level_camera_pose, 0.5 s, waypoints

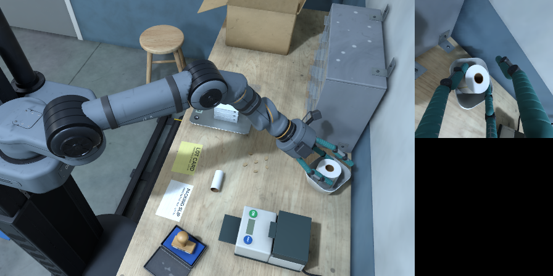R 382 849 559, 79 57 -21, 55 -82 -15, 78. Camera 928, 0 78 62, 100 0 0
R595712390579557479555418485078

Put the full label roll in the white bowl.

R595712389579557479555418485088
